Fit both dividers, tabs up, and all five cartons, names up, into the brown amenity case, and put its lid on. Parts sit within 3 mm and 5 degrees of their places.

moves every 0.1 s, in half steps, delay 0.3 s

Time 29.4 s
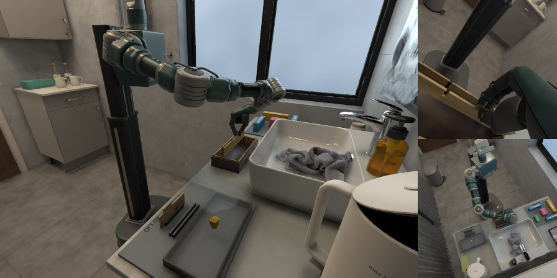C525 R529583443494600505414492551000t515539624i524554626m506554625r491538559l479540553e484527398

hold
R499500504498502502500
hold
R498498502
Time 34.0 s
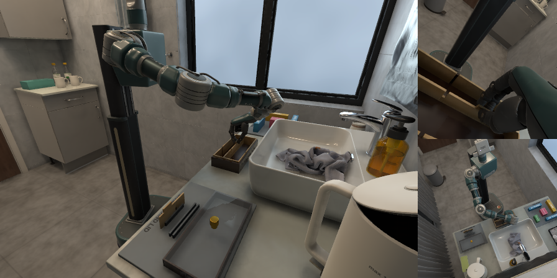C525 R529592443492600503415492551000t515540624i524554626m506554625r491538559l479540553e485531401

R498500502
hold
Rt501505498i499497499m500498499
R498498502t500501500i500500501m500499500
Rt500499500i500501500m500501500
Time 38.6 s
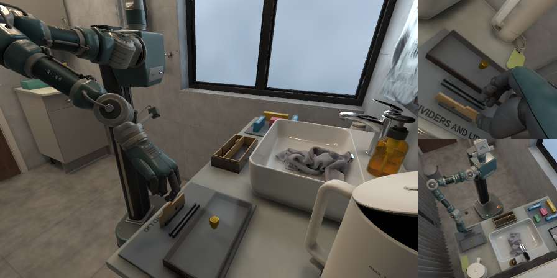C525 R469582346500600501587500451018t515531624i524563625m507563626r490540566l478539560e379490369

hold
hold
R501500504
hold
R499498504
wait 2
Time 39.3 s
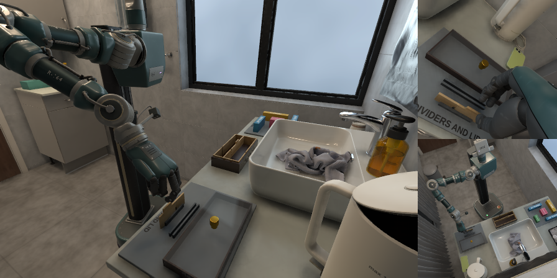C525 R470582346500600501587500451018t515531624i524563625m507563626r490540566l478539560e379491369

R501512504t500501500i500499500m500499500
R505524505498500500500t500504499i500498499m500497499
R506530503t500501500i500499500m500499500
R504532503t500503499i500498499m500498499
R502526502t500506499i499497500m499497499r500500498l501501498
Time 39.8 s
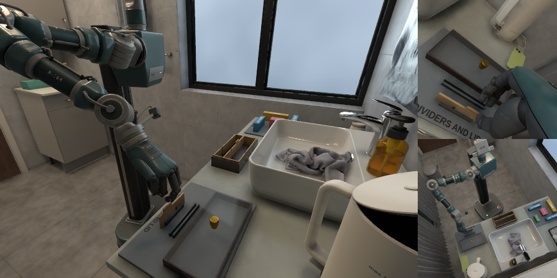C525 R469583347500600501587500451017t515531624i524563625m507563626r490540566l478539560e380491369

R499520504t500499500i500500501m500501500r500500501l501500500
R497512504t500497501i500501501m500501501r500500501
Rt500496501m500502501
hold
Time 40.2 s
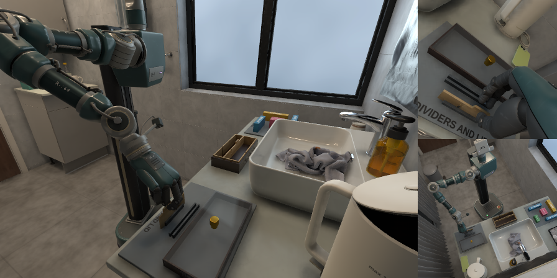C525 R471590346500600500587500451011t515534623i524561625m506560625r490540565l479539559e383494367

hold
Rt500504500i500494500m500495500
hold
Rt500504501i500493500m500495500
Rt500504500i500493499m500494499
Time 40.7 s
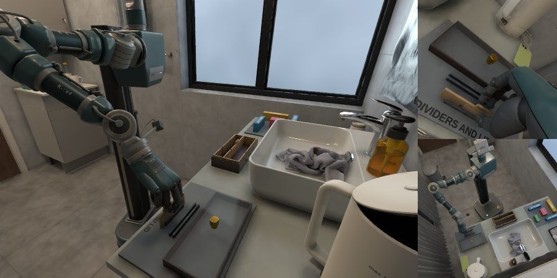C525 R470591347500600500587500451014t515532624i524561626m506562625r490540566l479539560e383495367

Rt500504500m500495500
Rt500506500i500497500m500495500
Rt500505498i499498499m500500499
Rt501509497i498496498m500498498r500500498l500500498
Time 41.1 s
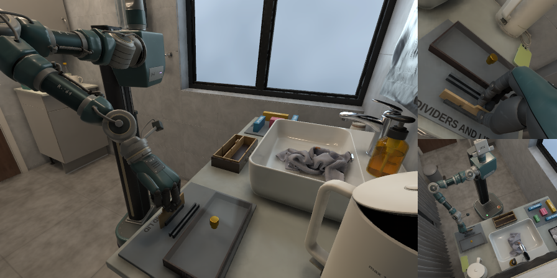C525 R470591347500600500587500451004t515536625i524554626m506556625r490540566l479539560e383495367

R499500504t501512495i498493497m500496497r500500497l500500497
Rl501500497
Rm499495497r500500497l501501497
Rr500500497
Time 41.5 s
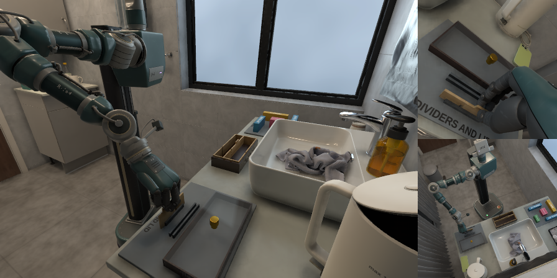C525 R470591347500600500587500451000t515538624i524553626m506554625r490540565l479539559e383495367

Rm499495498l500500498
Rr500500497l500500498
hold
Ri499494498m500496498r500498499l500501498
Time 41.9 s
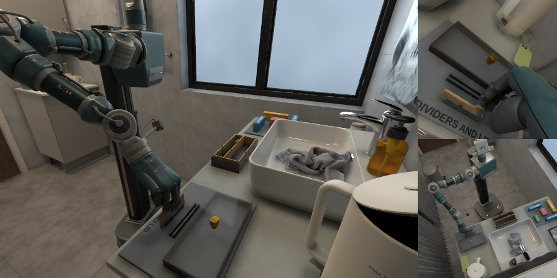C525 R470591347500600500587500451000t515538624i524553626m506553624r490540561l479540555e383495367

Rr500498499
hold
Ri498494498
hold
Ri498495498
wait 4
R500482502
R501462504500498500500
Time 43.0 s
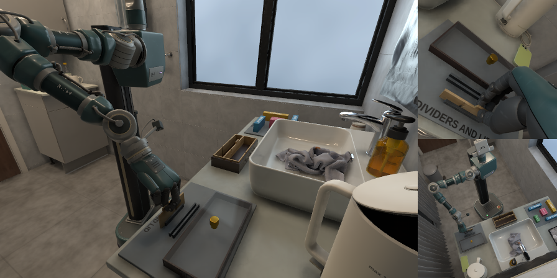C525 R470591347500600500587500451000t515538624i524553626m506553625r490538559l478540553e383495367

R511444520500490500500
R526436540500480500500e489484506
R541448563502466502500
R553466579502456502500
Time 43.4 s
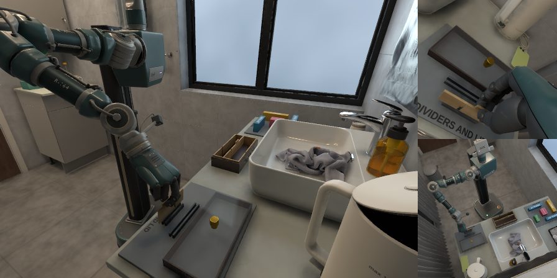C525 R471586347500600500588500452000t515538624i524553626m506553625r490538559l478540553e382493367

R560484588502452500500
R561492590500450500500
R561498590500450502500
R561500590502450502500
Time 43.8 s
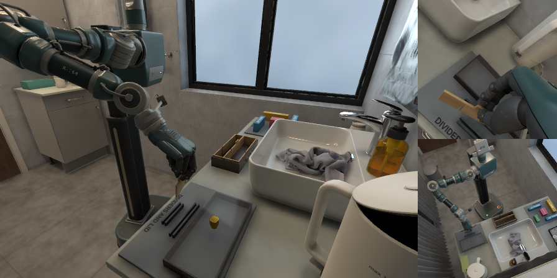C525 R481576361499600500597501477000t515539624i524553626m506553625r490538559l478540553e383492367

R561498590502450500500
R559498590500452500500
R559498590498452500500
R559498590500450500500
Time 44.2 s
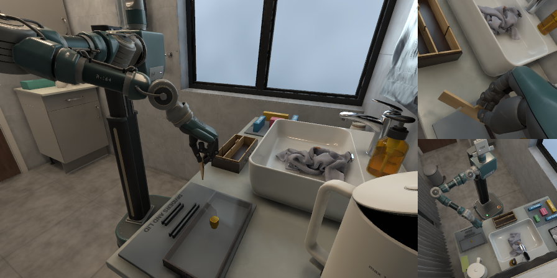C525 R493576378497600500599503510000t515539624i524553626m506553625r490538559l479540553e395500362

R560498588500450500500e595550502
R560498588500452500500e600544509
R558498587500452500500e601538515
R554502585498454500500e600538523
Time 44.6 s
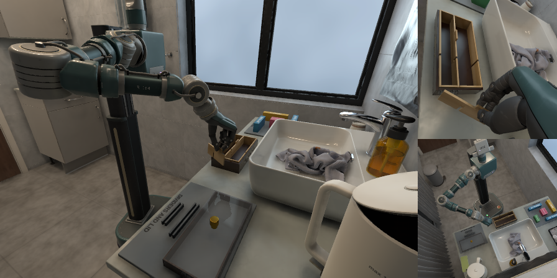C525 R506576397497600499589503546000t515539624i524553626m506553625r490538559l479540553e412512360

R549506576498458500500
R543508567500464500500
R529512549500474500500
R518514529498486500500
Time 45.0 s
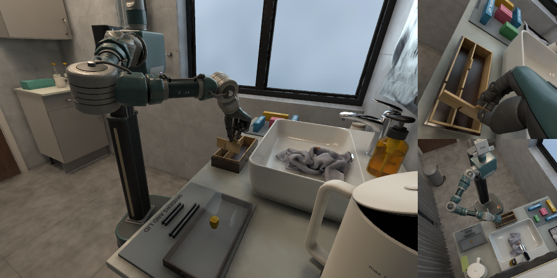C525 R521577417497600497563505577000t515539624i524553626m506553625r490538559l479540553e434521363

R506510513500494500500
hold
hold
hold
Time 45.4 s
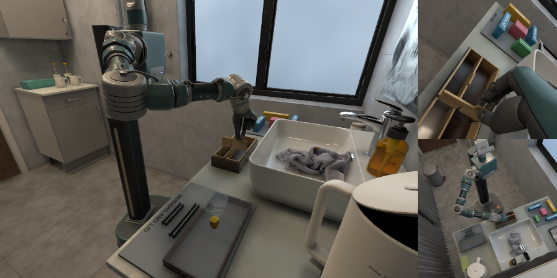C525 R527579425497600496550505586000t515539624i524553626m506553625r490538559l479540553e448527369

R497500504502500498500
R498500502507502497500
R498500502510502498500
R496502501510502498500
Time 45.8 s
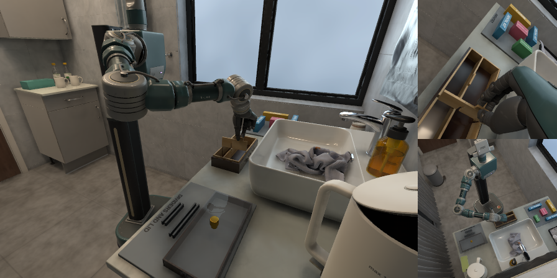C525 R528580426497600496549505587000t515539624i524553626m506553625r490538559l479540553e448527369

R496504501507502497500
R497504504505502497500
R497504504
hold
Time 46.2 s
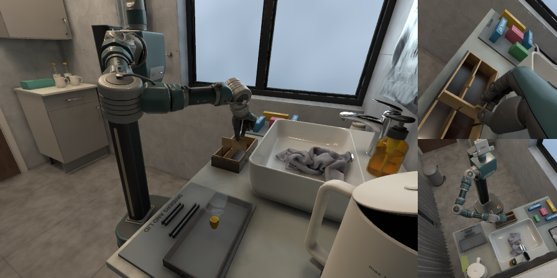C525 R527580426499600503550498586000t515539624i524553626m506553625r490538559l479540553e446528368

hold
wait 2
R500498502502498500500
R500500502
R498506502
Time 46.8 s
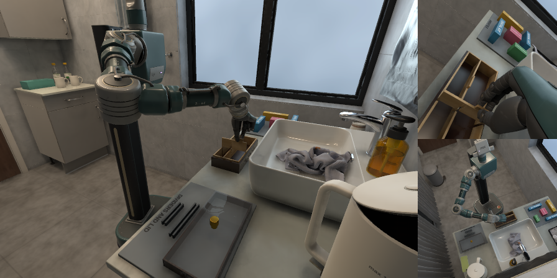C525 R527581426500600505551496586000t515539624i524553626m506553625r490538559l479540553e444529368

R498510502
R498510502
R498498502
R500498502
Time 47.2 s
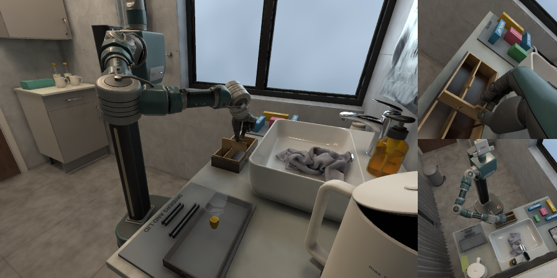C525 R527582426500600506550495586000t515539624i524553626m506553625r490538559l479540553e444529368

hold
hold
hold
hold
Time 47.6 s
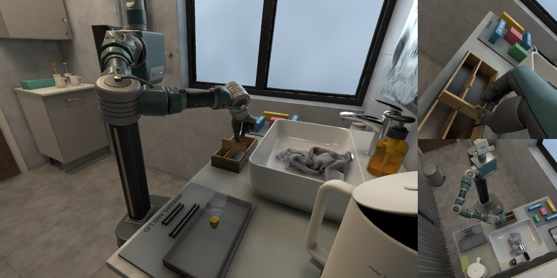C525 R527582426500600506550495586000t515539624i524553626m506554625r490538559l479540553e444529368

R498496502500502498500
R498494502502502498500
R498494502
hold
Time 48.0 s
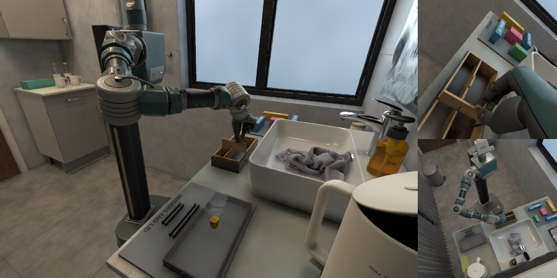C525 R527582426500600506550495586000t515539624i524553626m506554625r490538559l479540553e444529368

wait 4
R496498501
hold
hold
hold
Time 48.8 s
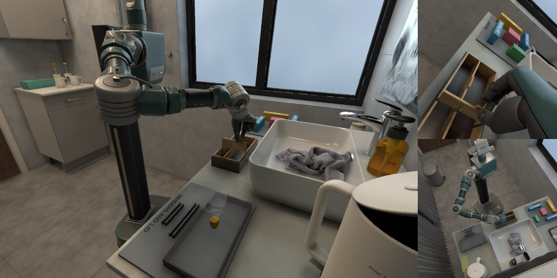C525 R527581426501600507551494586000t515539624i524553626m506554625r490538559l479540553e444529368

hold
R499498504498500500500
R499500504
R499504504498500502500
R498510502
R498510502
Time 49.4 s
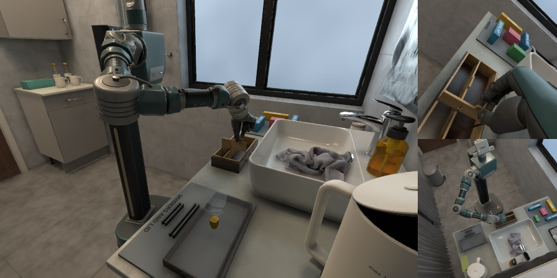C525 R527581426501600506551494586000t515539624i524553626m506554625r490538559l479540553e444529368

R498510502
R499508504
R499506504
hold
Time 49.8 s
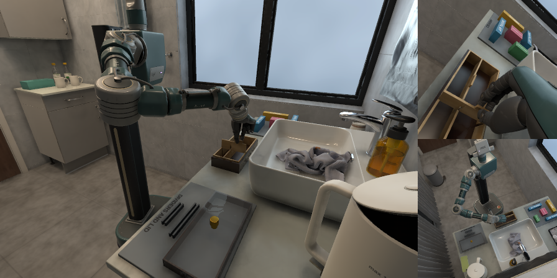C525 R527583426500600505551495586000t515539624i524553626m506554625r490538559l479540553e444530368

hold
hold
R498496502498500498500
R498492502499500496500
R497492504497500493500
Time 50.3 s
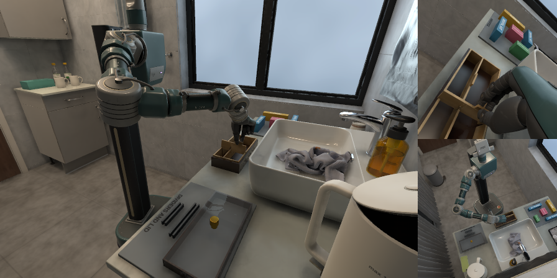C525 R527584426500600505551495586000t515539624i524553626m506554625r490538559l479540553e444530368

R497494504497500493500
hold
hold
R500498502
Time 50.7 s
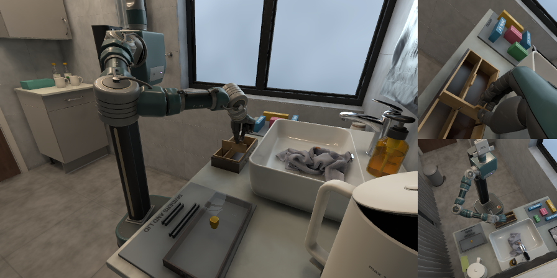C525 R527583426503600504551495586000t515539624i524553626m506554625r490538559l479540553e443530368

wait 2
R498498502500500502500
R500498502501500504500
R500500502503500505500
R500500502
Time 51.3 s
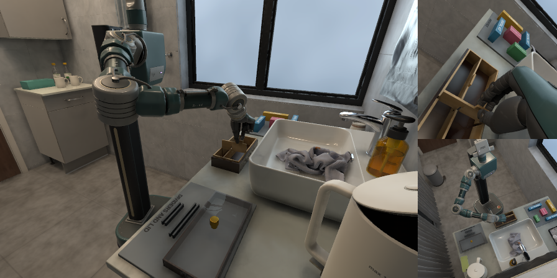C525 R527583426504600504551495586000t515539624i524553626m506554625r490538559l479540553e443530368

hold
hold
hold
hold
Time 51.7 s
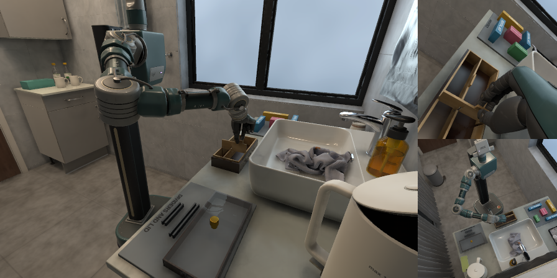C525 R527583426501600505551495586000t515539624i524553626m506554625r490538559l479540553e444530368

R497500504
R497502504
R498506502
R500506502
R500504502
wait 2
